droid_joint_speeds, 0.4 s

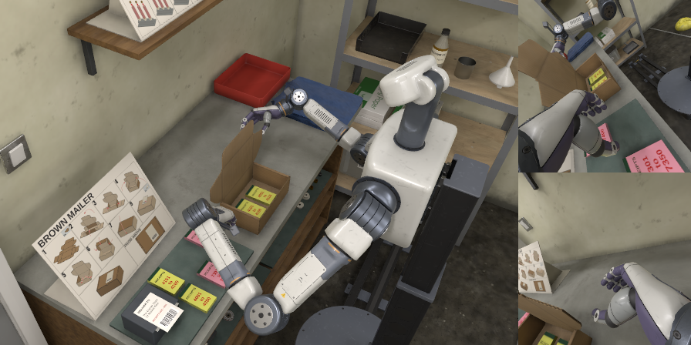R joints 23 21 5 81 74 -69 11, 624 -225 139, 0 87 -50, 100 0 0, 48, tips 15 15 124, 21 78 126, 4 79 125, -13 79 121, -28 81 109. L joints 27 45 -24 103 85 -88 -58, 467 227 109, 0 0 -100, -1 100 0, 66, tips 15 -6 125, 21 -87 126, 4 -88 125, -12 -88 122, -27 -89 109. Torso joints 792. Base. Camera -51 1076 1346, 31 -65 -69, -88 -48 5

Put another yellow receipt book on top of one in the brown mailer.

[0.00, 0.00, 0.00, 0.00, 0.00, 0.00, 0.00, 0.49, 0.000, 0.000, 0.000, 0.000, 0.000, 0.000, 0.000, 0.000, 0.000, 0.000, 0.000, 0.000, 0.000, 0.000, 0.000, -0.21, 0.37, 0.30, -0.27, 0.32, -0.08, -0.52, 0.27, 0.000, 0.005, 0.000, 0.000, -0.004, 0.000, 0.000, -0.003, 0.000, 0.000, -0.003, 0.000, 0.000, -0.003, -0.003, 0.000, 0.000, 0.000, 0.000]
